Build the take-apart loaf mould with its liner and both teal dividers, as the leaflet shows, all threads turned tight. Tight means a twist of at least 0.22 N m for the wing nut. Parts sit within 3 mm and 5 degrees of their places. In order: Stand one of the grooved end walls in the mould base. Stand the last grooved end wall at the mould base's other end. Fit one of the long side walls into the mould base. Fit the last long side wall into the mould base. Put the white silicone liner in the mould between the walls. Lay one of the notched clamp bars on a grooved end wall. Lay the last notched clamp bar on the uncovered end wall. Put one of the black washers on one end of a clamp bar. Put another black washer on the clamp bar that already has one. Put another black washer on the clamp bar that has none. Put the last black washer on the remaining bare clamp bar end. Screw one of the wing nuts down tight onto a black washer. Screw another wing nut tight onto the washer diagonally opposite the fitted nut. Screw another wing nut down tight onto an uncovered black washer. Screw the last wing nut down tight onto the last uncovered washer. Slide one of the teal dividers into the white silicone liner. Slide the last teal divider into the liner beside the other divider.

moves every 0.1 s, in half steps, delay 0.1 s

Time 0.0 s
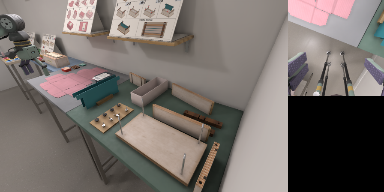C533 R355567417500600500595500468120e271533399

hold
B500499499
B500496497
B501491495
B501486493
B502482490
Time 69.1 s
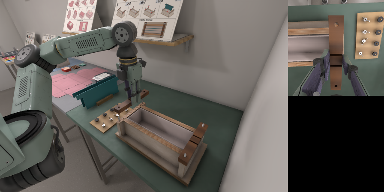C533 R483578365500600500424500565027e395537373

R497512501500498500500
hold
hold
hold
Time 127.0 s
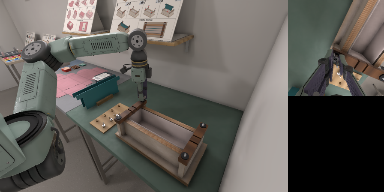C533 R493585379500600500476500403011e404534374

hold
hold
R499498502500550500500
R499498502500600500500e505548527
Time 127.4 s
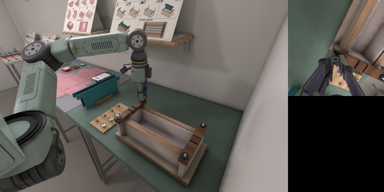C533 R493585379500600500476500403011e404534374

R499498502500614500500
R499498502500618500500
R499498502500618500500e507534514
R499498502500616500500e504516506
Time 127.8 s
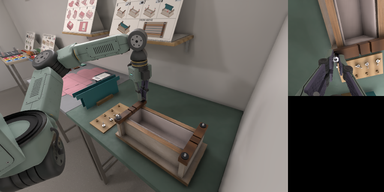C533 R493585379500600500419500442011e406544380

R499498502500618500500e501508503
R499498502498618499500e499506502
R499498502498616499500e498496499
R499498502500616500500e500500500
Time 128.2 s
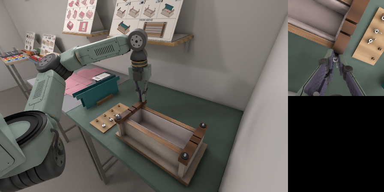C533 R493585379500600500408500538011e406547381

R499498502500618500500e499494497
R500498500500616500500e498498499
R500498500500616500500e500498500
R500498500498620499500e502502501
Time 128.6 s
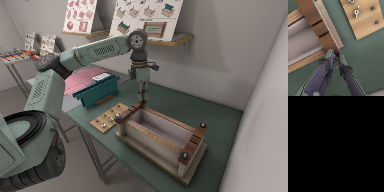C533 R493585380500600500471500596011e406547381

R500498500498618499500e500502500
R500498500500616500500e498498499
R500498500500620500500e502502501
R500498500500620500500e498498499
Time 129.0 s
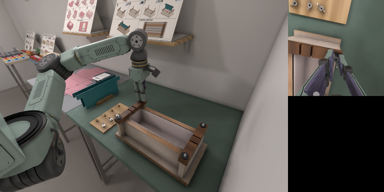C533 R494585380500600500556500583011e406547381

R500498500500618500500e500498500
R500498500500616500500e501494498
R500498500500618500500e504504502
R500498500500618500500e502502501
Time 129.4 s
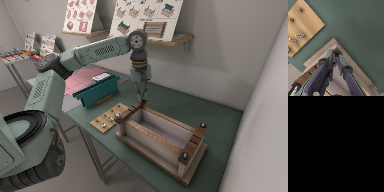C533 R494585379500600500600500507011e406547381

R500498500500618500500e501496498
R500498500500618500500e500500500
R497498501500616500500
R497498501500610500500e507520508
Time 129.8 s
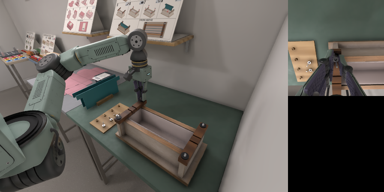C533 R494585379500600500568500426011e406547381

R499498502502570501500
hold
hold
hold
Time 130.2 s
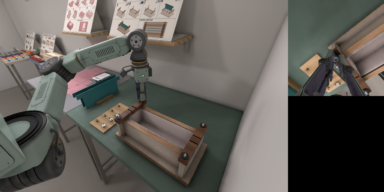C533 R494585379500600500521500402011e407551382

R499498502500500500510
hold
hold
hold
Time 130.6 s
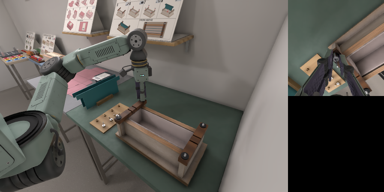C533 R493585380500600499521499402018e407551382

R501500498502472501518e496480494
R501500498502424501500
R500500500500394500500
R500500500498384499500e489452477
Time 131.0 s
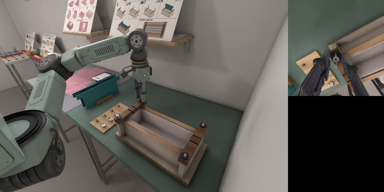C533 R494585379500600500546501411031e406547381

R500500500500382500500
R500500500500384500500e496478489
R501500503501382498500e497502501
R501500503501382498500e498502499
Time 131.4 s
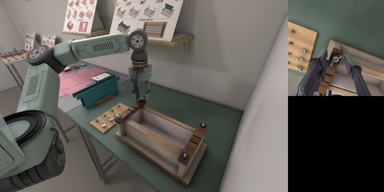C533 R494585379499600500598501480039e405538377

R500500500500384500500e500502500
R498500499500384500500e499496497
R499500502500382500500e498498499
R499500502500384500500e500508504
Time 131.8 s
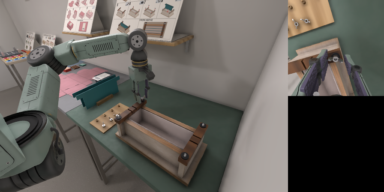C533 R494585380500600500576500564039e404538377

R500500500500382500500e500500500
R498500499500382500500e498500499
R498500499500382500500e497496497
R500500500500384500500e498498499
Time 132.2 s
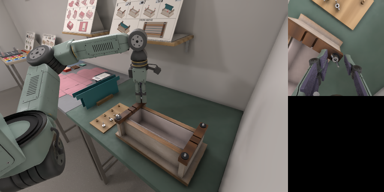C533 R493585380500600500498500600039e404538377

R500500500500384500500e500508504
R500500500500384500500e498498499
R498500499500382500500e503498499
R498500499500382500500e503498499
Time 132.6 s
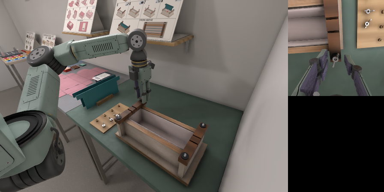C533 R493585380500600500421500561039e404538377

R501500498500384500500e501498498
R501500498500386500500e501504503
R501500498500384500500e500500500
R500500500500382500500e500498500
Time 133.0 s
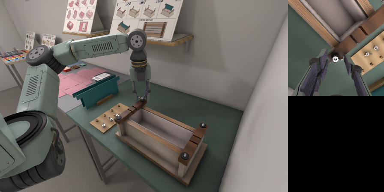C533 R493585379500600500403500476039e404538377

R500500500500382500500
R500500500500384500500e498472486
R500500500500412500461e501498498
R502500501500456500500
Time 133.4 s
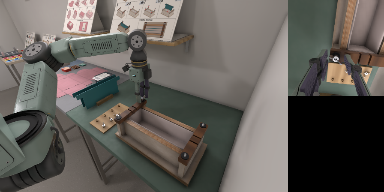C533 R493585379500600500448500415039e404534375

hold
hold
R500500500500500500500
hold
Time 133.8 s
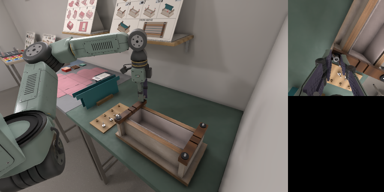C533 R494585380500600500476500403017e404535375

hold
hold
hold
hold
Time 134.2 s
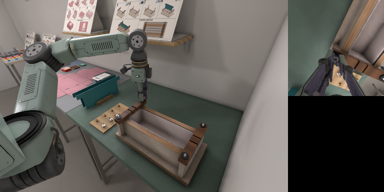C533 R494585379500600500476500403011e404535375

hold
hold
R499500502500550500500
R499498502500600500500e506548525
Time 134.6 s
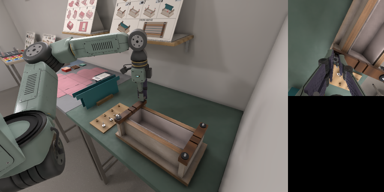C533 R493585379500600500476500403011e404535375

R499498502500614500500
R499498502501616498500
R499498502501618498500e504526511
R499498502500616500500e502514505
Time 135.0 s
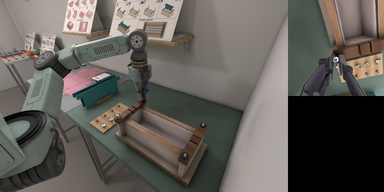C533 R493585379499600500413499451011e406545380

R499498502500616500500e498500499
R499498502498620499500e499506502
R499498502498616499500e498498499
R501498503500618500500e498498499
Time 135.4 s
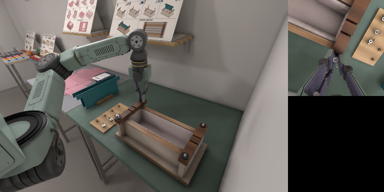C533 R493585379500600500407500537011e406547381

R501498503500618500500e500500500
R499498502500608500500e500500500
R499498502500568500500
R499498502498524499500e498498499
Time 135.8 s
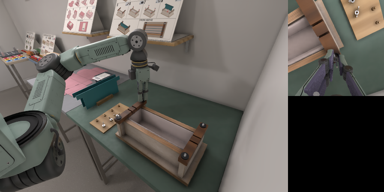C533 R493585380500600500468500595011e406547381

hold
hold
R500498500500498500510
hold
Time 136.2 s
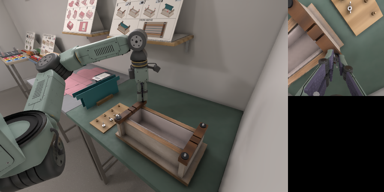C533 R493585380500600500479500598011e406547381

R500500500500500500500
hold
R500500500500492500518
R500500500500450500500
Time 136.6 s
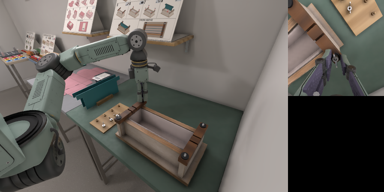C533 R493585380500600500479500598021e406547381

R498500499500406500500
R498500499500386500500
R500500500500384500500e493472486
R500500500500382500500e496490494
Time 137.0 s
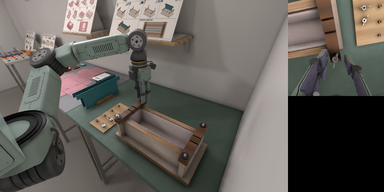C533 R493585380499600500428500569039e405539377

R500500500500382500500e497504501
R501500498500384500500e499504502
R501500498500384500500e498496499
R500500500500382500500e498498499
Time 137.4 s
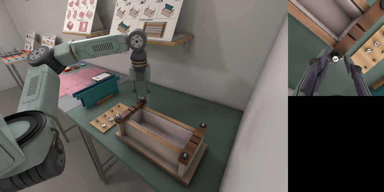C533 R493585380500600500401500487039e404539377

R500500500500384500500e498492495
R501500498500382500500e497476488
R501500498500392500461e499486493
R500500500500432500500e500500500
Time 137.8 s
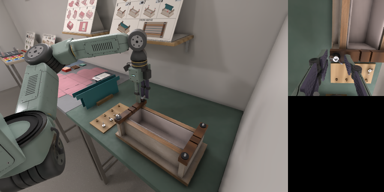C533 R493585379500600500448500414039e404536375

R500500500500478500500
hold
R500500500
hold
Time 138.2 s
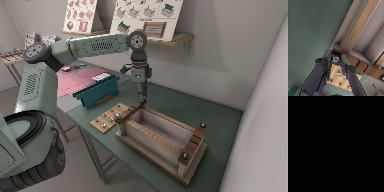C533 R494585379500600500477500403017e404535375

hold
hold
hold
hold
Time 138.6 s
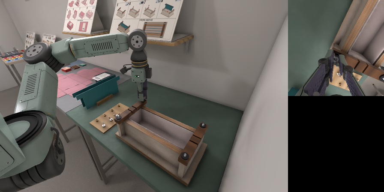C533 R493585379500600500476500403011e404535375

hold
hold
R499500502500546500500
R499500502500594500500
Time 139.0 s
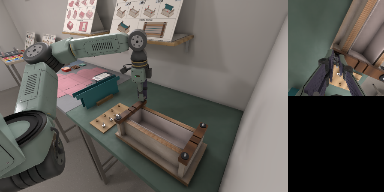C533 R493585379500600499476499403011e404536375

R499498502501610498500e509550524
R499498502501614498500
R499498502501610498500e507532514
R499498502501612498500e502514505
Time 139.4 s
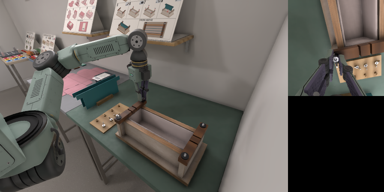C533 R493585379499600500415499447011e406545380

R499500502501612498500e499506502
R499500502500612500500e500500500
R501500503500612500500e497492497
R501500503500610500500e500500500
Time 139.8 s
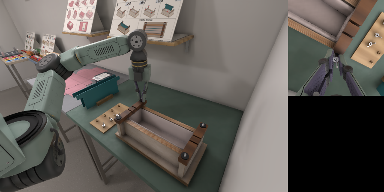C533 R493585379499600500404500529011e406547381

R501500503500612500500e498498499
R501500503498612499500e499504502
R501500503498612499500e498498499
R502500501500612500500e502502501
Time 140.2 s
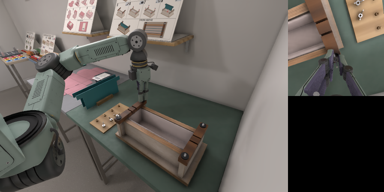C533 R493585380500600500459500591011e406547381

R502500501500612500500e500500500
R500500500500610500500e503508503
R500500500500612500500e500498500
R500498500500614500500e501496498
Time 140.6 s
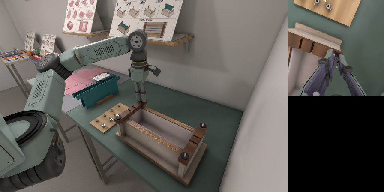C533 R494585380500600500540500592011e406547381

R500498500500610500500e501496498
R500498500500612500500e504504502
R500498500500604500500e501496498
R500498500499590502500
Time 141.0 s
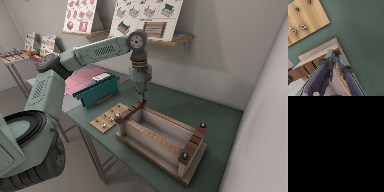C533 R494585379500600500595500530011e406547381

R499498502499572502500e503506503
R499498502500556500500e496484494
R499498502500532500500
R499498502501514503500
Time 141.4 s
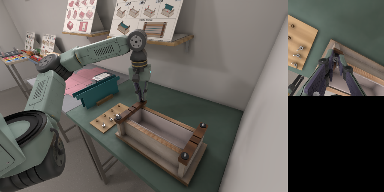C533 R494585379501600500597499476011e406547381

hold
hold
R499498502501502503515
R499496502
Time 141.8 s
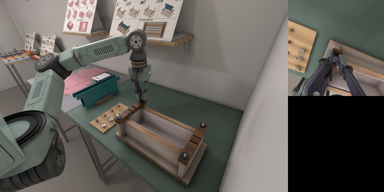C533 R494585379501600499596499472011e405546380

R499484502
R501472498
R495468497
R487470499500496500500
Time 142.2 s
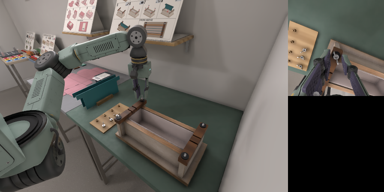C533 R493581379500600500596500471026e406545380

R467482496500488500500
R442498491500480500500e441494479
R420518487500472500500e412504470
R405534480500466500500
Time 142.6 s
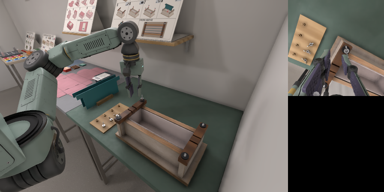C533 R484579378500600500598500482026e399542377

R397550474500462500500
R397558470497460501500
R402562470497460501500
R410560471499464502500
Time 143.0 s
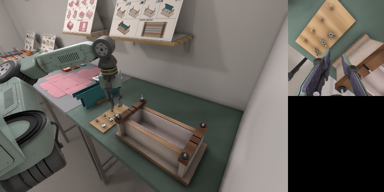C533 R461590372501600500599499511026e376548367

R425552476499470502500
R442542482499478502500e447520449
R467532489499488502500
R486522496498494499500
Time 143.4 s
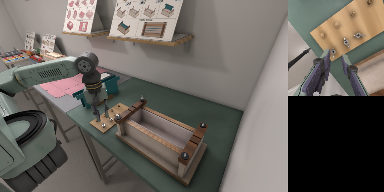C533 R446601367500600500595500531026e359555353

R496512500
R498502499
hold
hold
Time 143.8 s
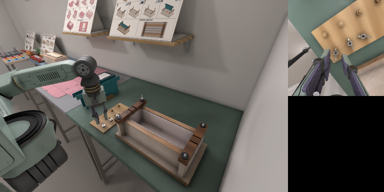C533 R445603367501600500594499533026e357557351

hold
hold
R499502502
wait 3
R501512498
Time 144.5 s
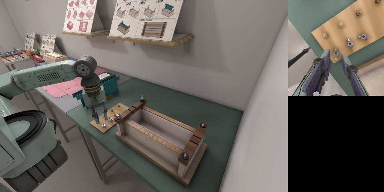C533 R445603367501600500594500533026e357557351

R502524496501500503500
R501534498
R500538500500500500500
R500534500
